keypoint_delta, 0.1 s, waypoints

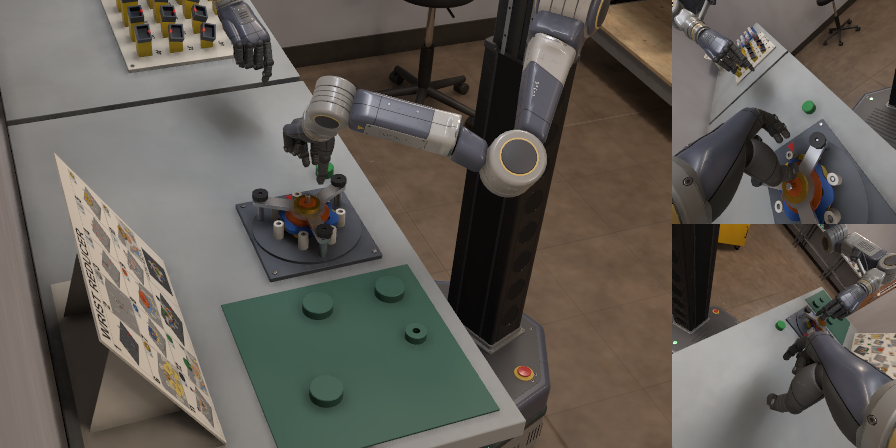R -128 992 1726, 0 100 0, 65 0 -76, 40, tips 15 9 124, 15 84 125, 6 43 74, -10 40 66, -21 39 60. L 3 1018 1426, 0 100 0, 33 0 -95, 41, tips 15 -19 124, 23 -74 125, 6 -74 125, -10 -40 66, -21 -39 60. Base. Camera 1125, 2 63 78, 100 -4 0

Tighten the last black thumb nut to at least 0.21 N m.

R501500500500500496495500503t500500500i500500500m500500499r500500500l500500500 L485499495520500507479500495t500500500i500500500m500500500r500500500l500499500 B500500500
